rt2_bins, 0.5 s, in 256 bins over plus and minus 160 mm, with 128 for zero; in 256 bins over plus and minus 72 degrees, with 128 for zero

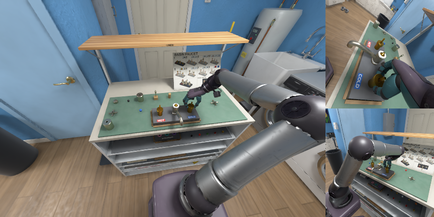R 488 -102 95, -1 0 -100, 29 96 0, 32, tips 14 23 124, 24 70 125, 6 71 125, -10 40 61, -21 40 55. Base. Head -7 46. Camera 22 141 580, 69 -9 -72, -13 -99 0

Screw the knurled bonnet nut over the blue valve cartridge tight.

0 129 130 128 128 129 32 209 128 123 131 129 131 129 128 131 130 128 129 125 127 129 126 128 128 128 128 128
